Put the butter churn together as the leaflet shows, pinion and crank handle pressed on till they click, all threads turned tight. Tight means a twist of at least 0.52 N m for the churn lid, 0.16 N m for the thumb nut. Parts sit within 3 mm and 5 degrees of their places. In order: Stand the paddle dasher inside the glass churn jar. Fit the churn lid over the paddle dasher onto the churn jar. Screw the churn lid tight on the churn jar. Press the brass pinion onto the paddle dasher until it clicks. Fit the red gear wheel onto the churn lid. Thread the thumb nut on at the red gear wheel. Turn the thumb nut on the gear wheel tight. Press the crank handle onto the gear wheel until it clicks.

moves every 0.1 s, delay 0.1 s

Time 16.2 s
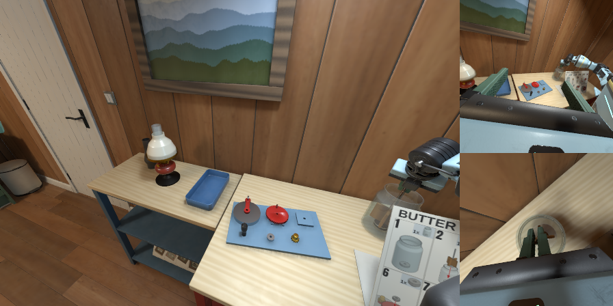C531 R653604362539585535567500426007e642553267 L433521294572514568569498427110e364576223

R502507500
R502503500
R502499500
R501496500
R500495499
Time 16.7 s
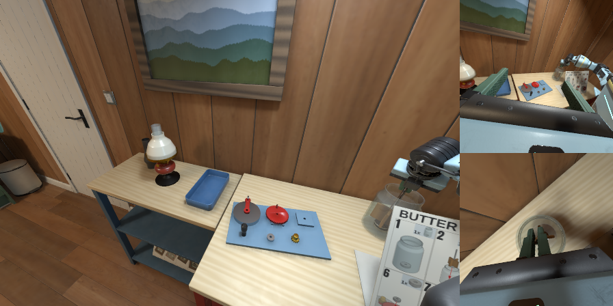C531 R653603362539585535567500426007e642553266 L433521294572514568568498427110e363575223

hold
R500499500
hold
hold
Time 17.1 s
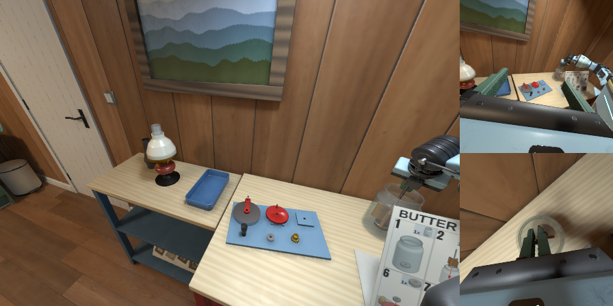C531 R653602361539585535567500426007e642553266 L433521294572514568569498427110e363575223

hold
R501499501
hold
R501500501
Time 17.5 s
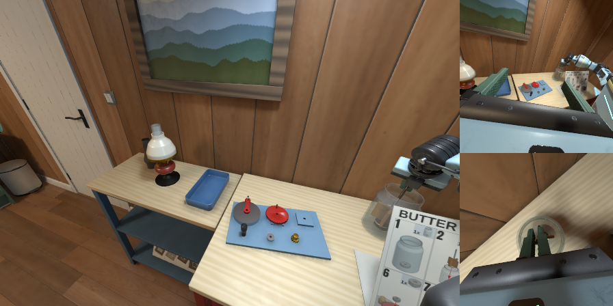C531 R653602362539585535567500426007e642553266 L433521294572514568569498427110e363575223

R501502501
R500504500
R500505500
R500506500
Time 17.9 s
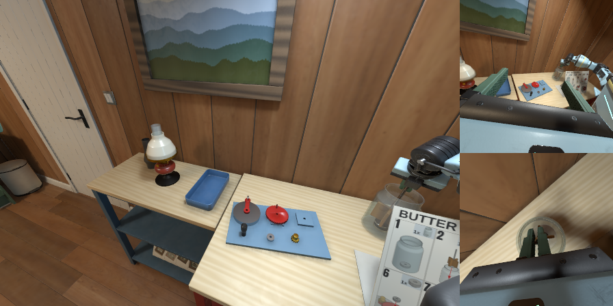C531 R653603362539585535567500426007e642553266 L433521294572514568569498427110e363575223

R500507500
R500510500
R501510500
hold
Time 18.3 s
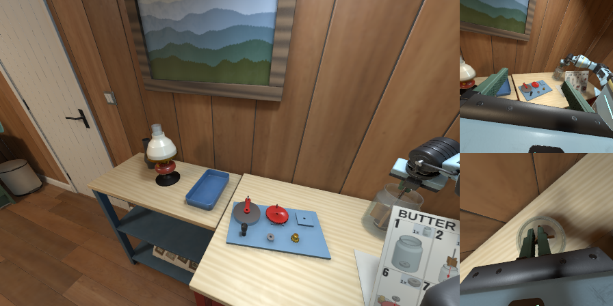C531 R653604363539585535567500426007e642553268 L433521294572514568568498427110e364575223

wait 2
R502507500
R502503500
R502499500
R501496500
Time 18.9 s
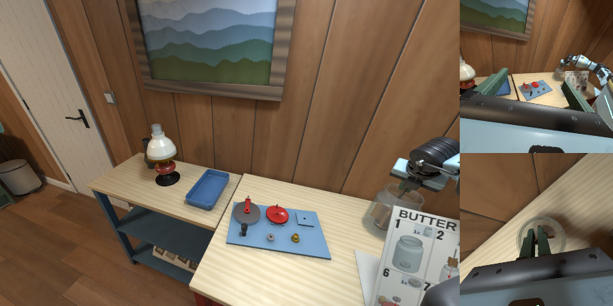C531 R653604362539585535567500426007e642553267 L433521294572514568568498427110e363575223

R500495499
hold
hold
hold
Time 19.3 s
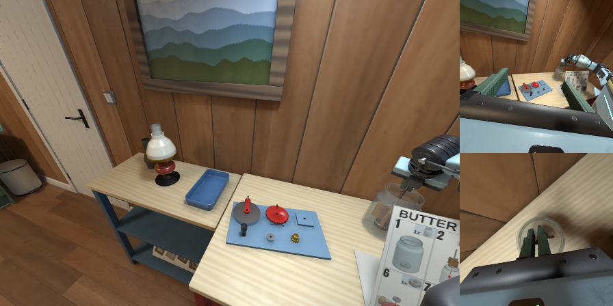C531 R653602362539585535567500426007e642553266 L433520294572514568569498427110e363575223

R499500499
R498500498
R497499498
R498500498
R499502499
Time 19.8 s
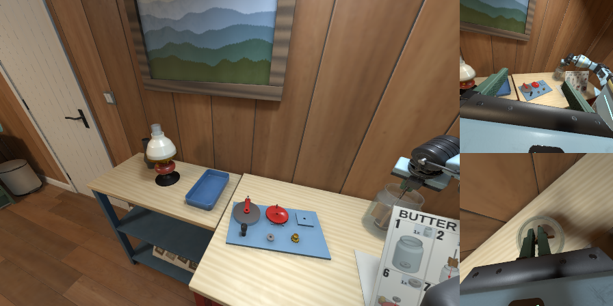C531 R653602362539585535567500426007e642553266 L433521294572514568569498427110e363575223

R500504500
R500505500
R500506500
R499507500
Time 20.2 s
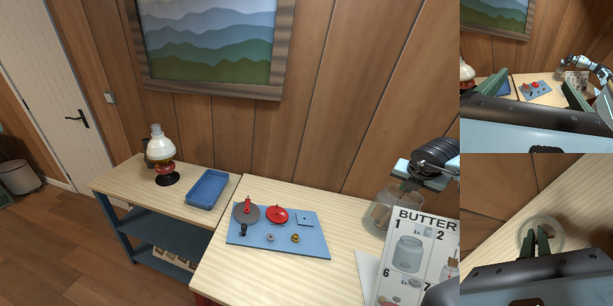C531 R653603361539585535567500426007e642553266 L433521294572514568569498427110e363575223

R500510500
hold
hold
hold
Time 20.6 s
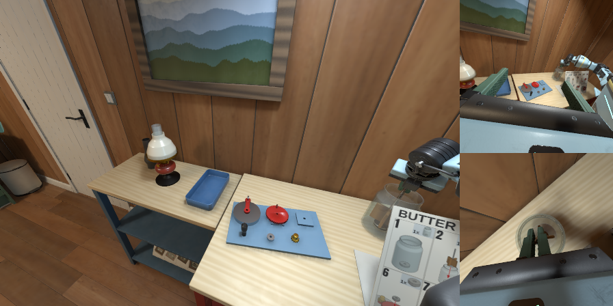C531 R652604362539585535567500426007e643553267 L433521294572514568569498427110e364575223

hold
R502507500
R502503500
R501499500
R501496499
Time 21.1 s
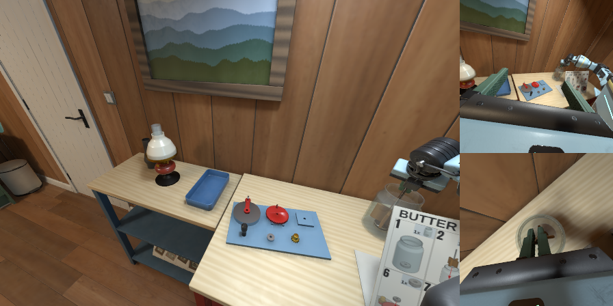C531 R652603361539585535567500426007e642553266 L433521294572514568568498427110e363575223

R500495499
hold
hold
hold
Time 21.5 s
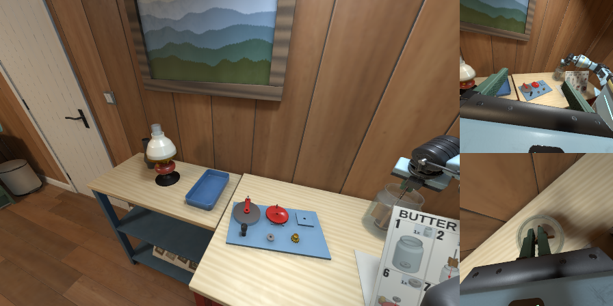C531 R653602361539585535567500426007e642553266 L433520294572514568569498427110e363575223

R501500501
R501500501
R501500501
R501500501
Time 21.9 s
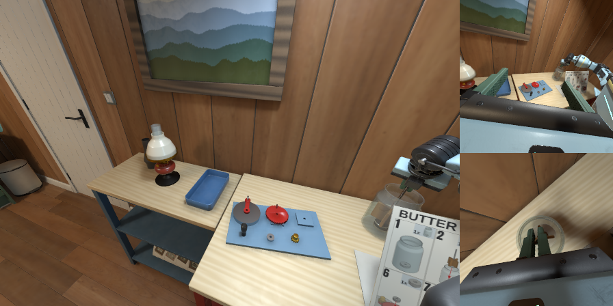C531 R653602362539585535567500426007e642553266 L433521294572514568569498427110e363575223

R500501501
R500503500
R500505500
R500506500
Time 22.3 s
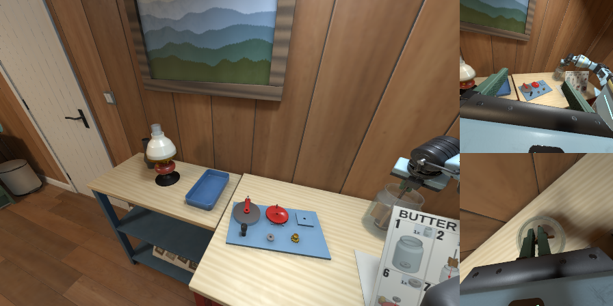C531 R653603362539585535567500426007e642553266 L433521294572514568569498427110e363575223

R500507500
R500510500
hold
hold
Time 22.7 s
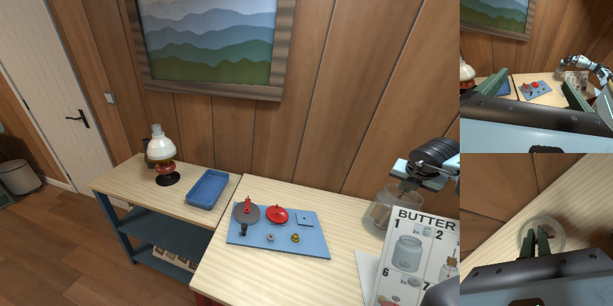C531 R653604363539585535567500426007e642553267 L433521294572514568568498427110e364575223

hold
hold
R502507500
R502503500
R502499500
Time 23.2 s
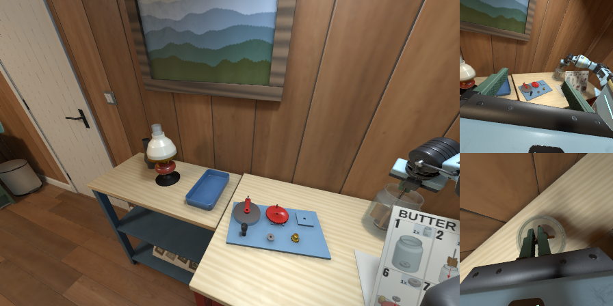C531 R653604362539585535567500426007e642553267 L433521294572514568568498427110e364576223

R501496500
R500495499
hold
hold
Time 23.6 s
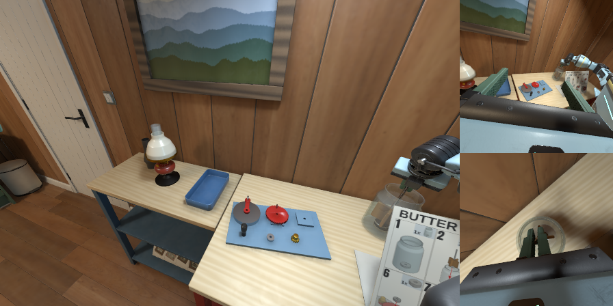C531 R653603362539585535567500426007e642553266 L433520294572514568569498427110e363575223

hold
R501500500
R501500498
R501501498
R501503499
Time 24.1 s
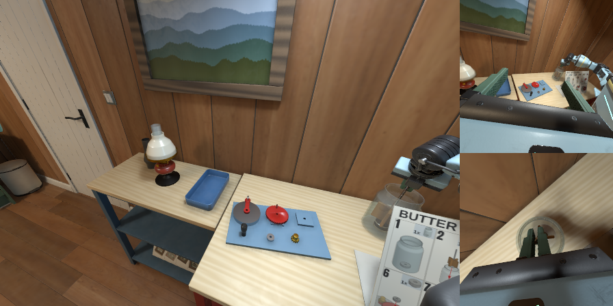C531 R653602361539585535567500426007e642553266 L433521294572514568569498427110e363575223

R500505500
R500506500
R500507500
R499507500
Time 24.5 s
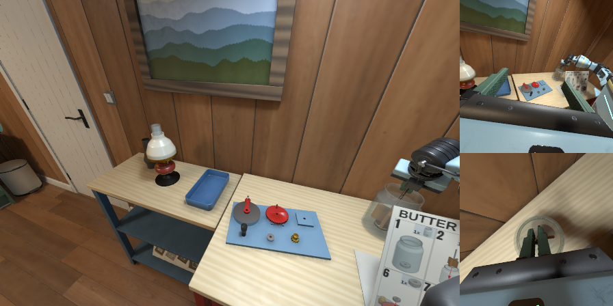C531 R654604361539585535567500426007e642553266 L433521294572514568569498427110e363575223

hold
hold
hold
R501503500500500500525
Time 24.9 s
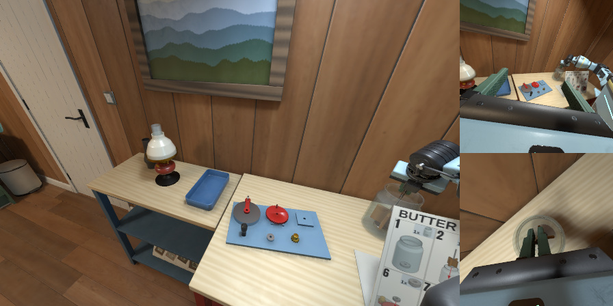C531 R653606362539585535567500426007e642553266 L433521294572514568569498427110e363575223

hold
hold
R500500500
R500497500
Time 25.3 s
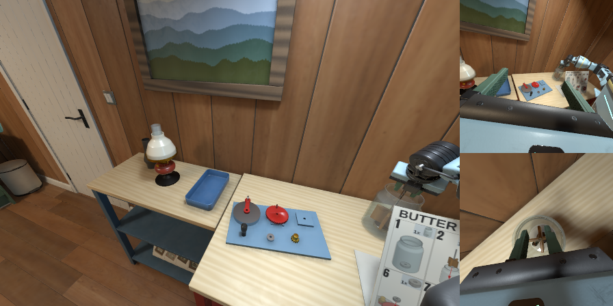C531 R654606361539585535567500426032e642553266 L433521294572514568568498427110e363575223

R499485500
R498472499499500501514
R489463500498498502500
R478463502497497503500
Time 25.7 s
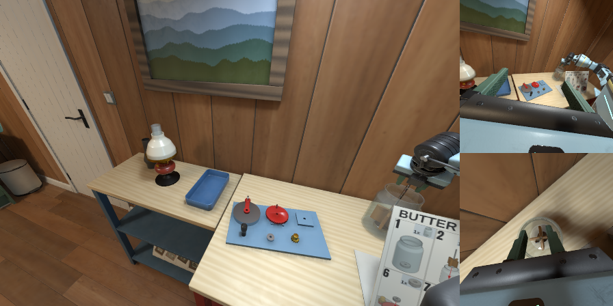C531 R653598361538586535567500426045e642553266 L433521294572514568568498427110e363575223

R464481504496496503500
R453502505495495503500
R448514506495495503500
R448518505495496503500
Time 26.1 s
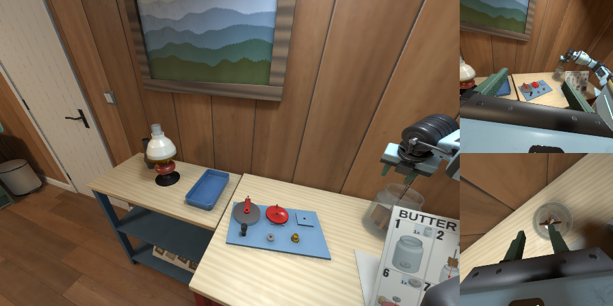C531 R636592363532589532572499431046e640551271 L433521294572514568569498427110e363575223

R448519505495495504500e489494523
R448519505495495504500e488492522
R449517505495495503500
R449518504495495503500
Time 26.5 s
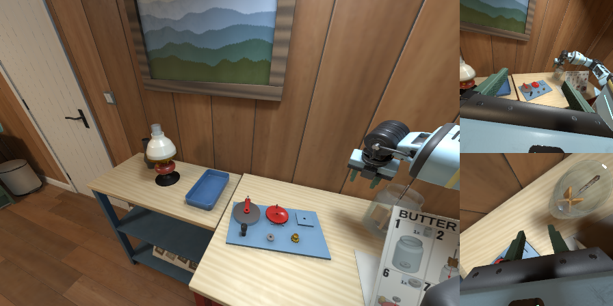C531 R613600365526593527577497436046e636548280 L433521294572514568569498427110e363575223

R448519504495495504500
R448519505495495504500
R449518505495495504500e477496527
R449518504495495504500
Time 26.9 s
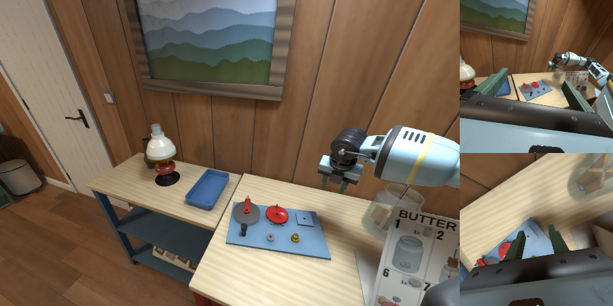C531 R594608367520595522581497441046e627547292 L433521294572514568569498427110e363575223

R449517504495496504500
R449518504495495503500
R448518505496495504500
R449518505496495504500
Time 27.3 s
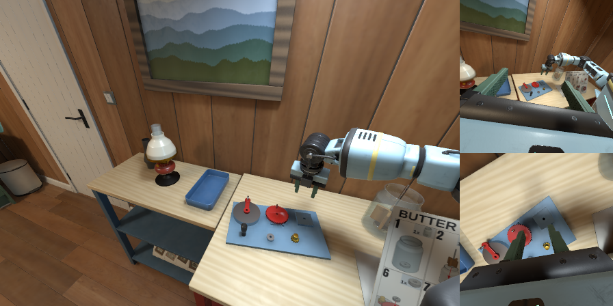C531 R569616369513598515586497448046e615547304 L433521294572514568569498427110e363575223

R449517504495495503500
R449517504495495503500
R449518504495495504500e461508519
R449518504495495504500
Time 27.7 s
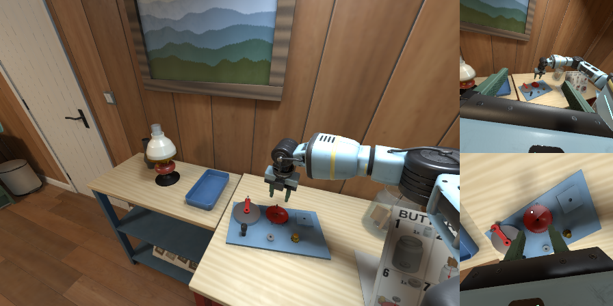C531 R546624371507599508589497455046e600551314 L433521294572514568569498427110e363575223

R449517504496495504500
R451517504496496504500
R460514503496497503500
R471510502498497502500
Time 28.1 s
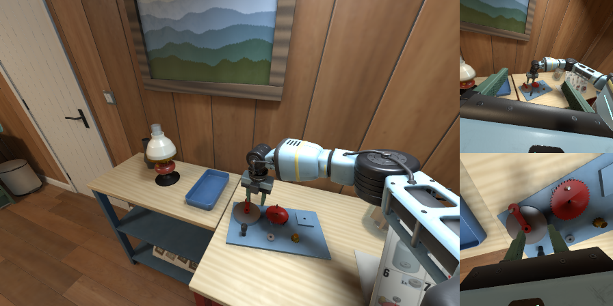C531 R525632372501600501592499461046e581557321 L433521294572514568569498427110e363575223

R485505501499498501500
hold
hold
hold
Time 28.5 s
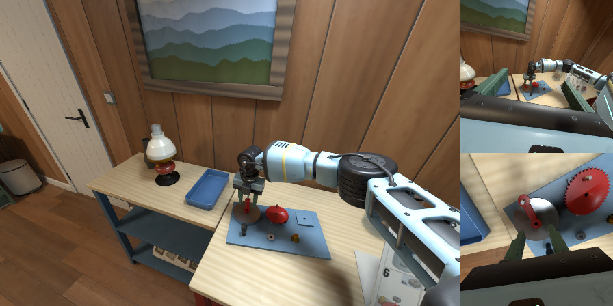C531 R519634373500600500593500463046e573559322 L433521294572514568569498427110e363575223

hold
R500512502500499500500
R501524503500498500500
R501528502
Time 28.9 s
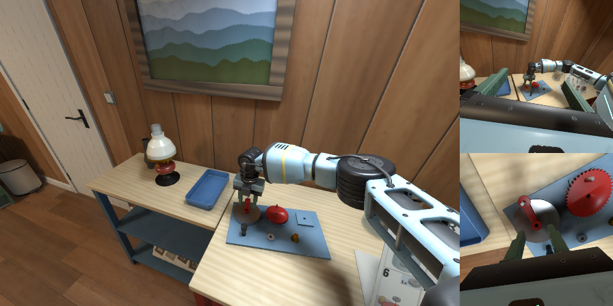C531 R519637373500600500593500464046e573560322 L433521294572514568569498427110e363575223

R500521501
R500512500
hold
hold
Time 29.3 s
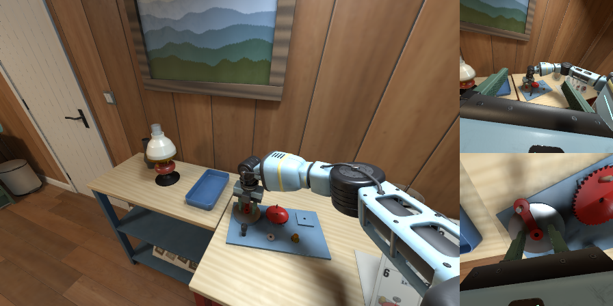C531 R520644374500600500594500465046e571565321 L433521294572514568569498427110e363575223

R500501499500500500460
R500501500500500500460
R500500500500500500461
hold
hold
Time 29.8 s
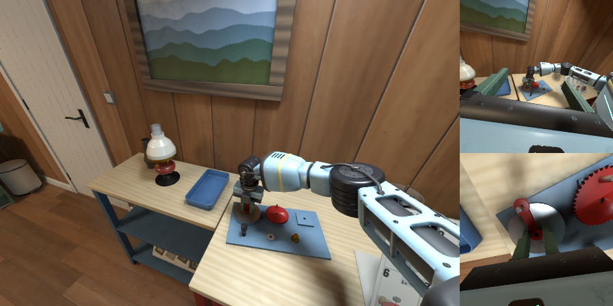C531 R519645374500600500594500465025e571565321 L433521294572514568569498427110e363575223

hold
R504486499500499500500
R511473497500498500500
R525467495501495500500
R538471490500493500500
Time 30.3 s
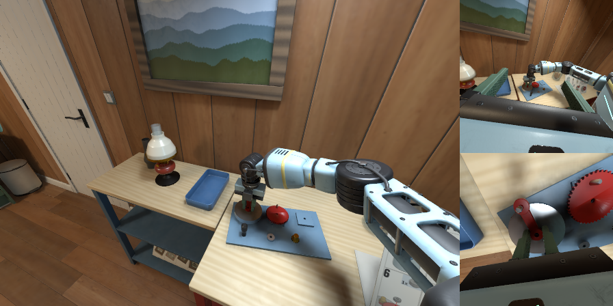C531 R522639373500600500594500466025e575562321 L433521294572514568568498427110e363575223

R545471489500492500500
R545471489499491500500e544481486
R544472489499491500500e541482484
R544472488500491500500e540485481
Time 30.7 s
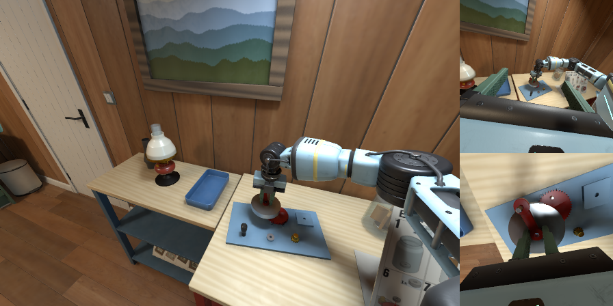C531 R537628369500600501597500476025e594554317 L433521294572514568568498427110e363575223

R545472488500491500500
R545471489500491500500
R544473488500491499500
R544472489500491499500
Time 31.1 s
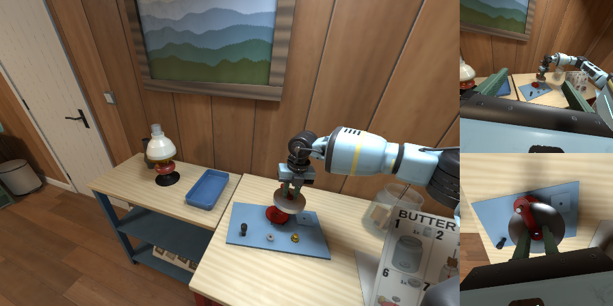C531 R559615364500600500600500491025e611549308 L433521294572514568568498427110e363576223

R544472489499492500500
R544472488499492500500
R544472488500491500500
R544472489500491500500
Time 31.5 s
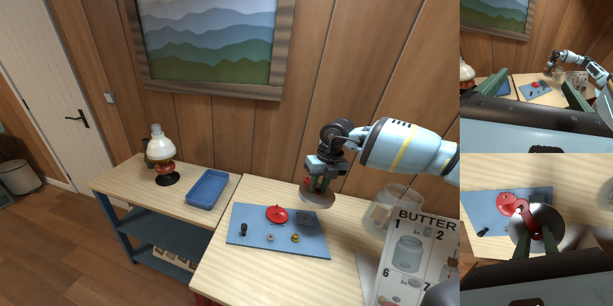C531 R578602359500600500600500504025e624546296 L433521294572514568568498427110e363576223

R544474489500491500500
R545477489500492499500
R549482487500492499500
R550486487500491500500
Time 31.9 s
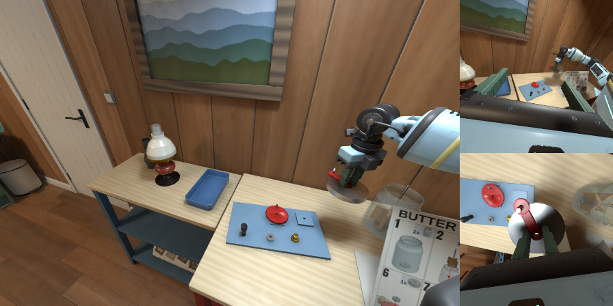C531 R597591354500600500598500517025e632546286 L433521294572514568568498427110e363575223

R551493487500491500500
R551497487500491500500
R551500487500491500500
R550501487500492499500
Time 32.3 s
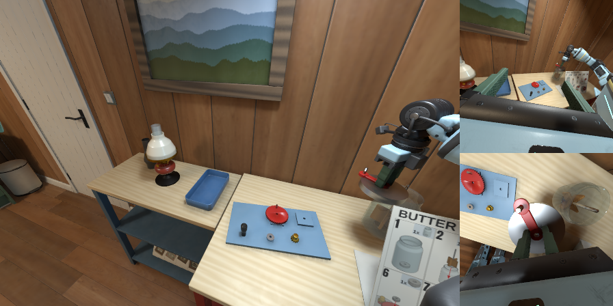C531 R617588349500600500596500529025e638548275 L433521294572514568568498427110e363575223

R541501489500493499500
R528501492500495500500
R515500496500497500500
hold
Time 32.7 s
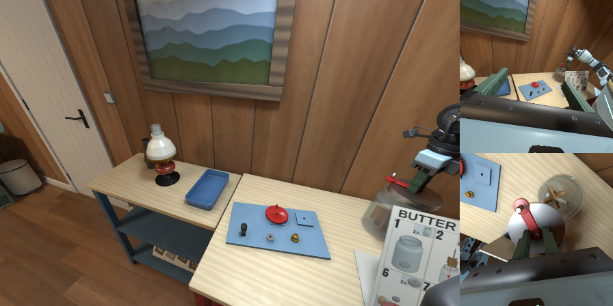C531 R636588344500600500592500540025e641550268 L433521294572514568568498427110e363575223

hold
hold
hold
hold
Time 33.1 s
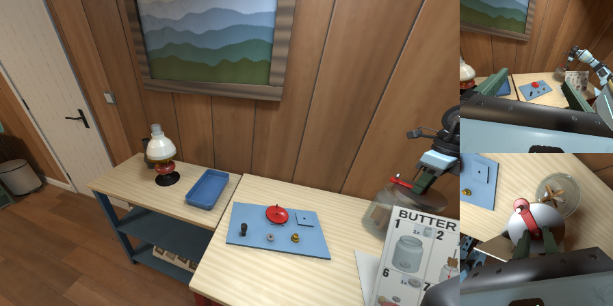C531 R638588343500600500591500541025e641550268 L433521294572514568569498427110e363575223

R508501513500494500500
R517502525500487500500
R520503531500484500500
R521503530501485499500e486488529
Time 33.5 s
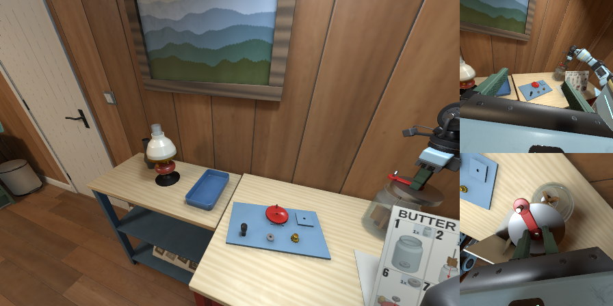C531 R643589350499600499585501552025e639549273 L433521294572514568569498427110e363575223

R517502524501488499500e486489525
R513499517501490500500e487494519
R506500509500490500500
R502502502500489499500
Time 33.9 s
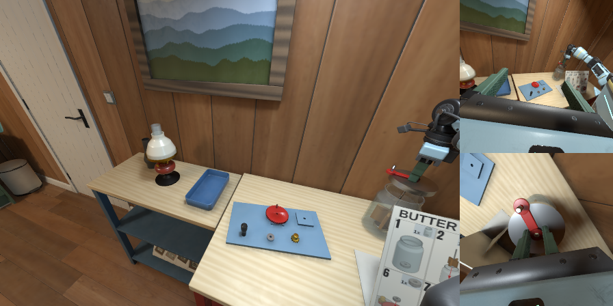C531 R650590359499600500575500566025e633546284 L433521294572514568569498427110e363576223

R500508500500493499500
R500509500
R500511500
R500512499
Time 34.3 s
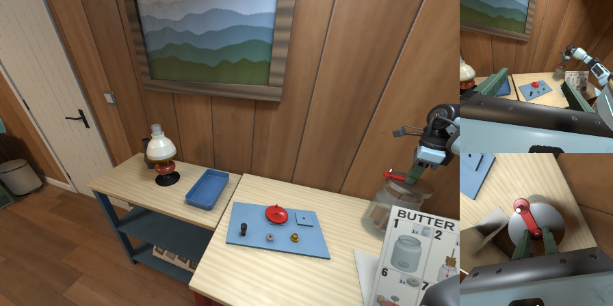C531 R650593360500600500569500573025e633547285 L433521295572514568568498427110e363576223

R500514500
R500514500
R500512500
R500509500
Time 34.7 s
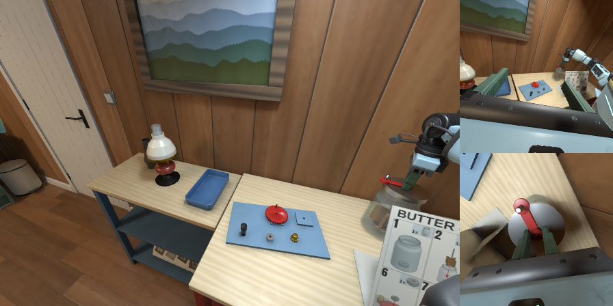C531 R650600360500600500569500572025e633548285 L433521295572514568569498427110e363576223

R500509500
R500508500
R500504500
R500504500
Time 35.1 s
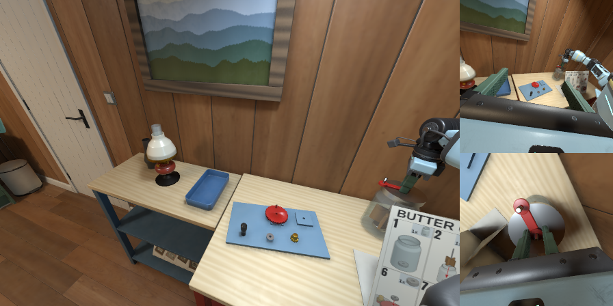C531 R650603360500600500569500572025e633549285 L433521295572514568569498427110e363576223

R500504500500499500500
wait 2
R500497500
R500492500
R500491500
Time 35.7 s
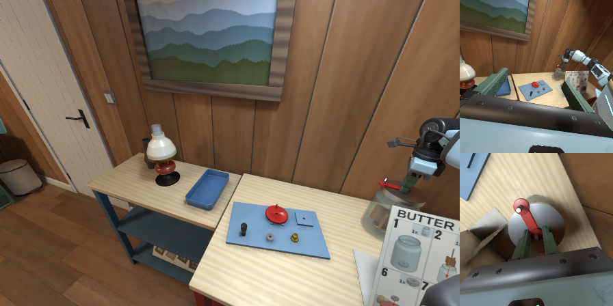C531 R650603360500600500569500573025e633549285 L433521295572514568569498427110e363576223

R499491500
hold
hold
R500500500
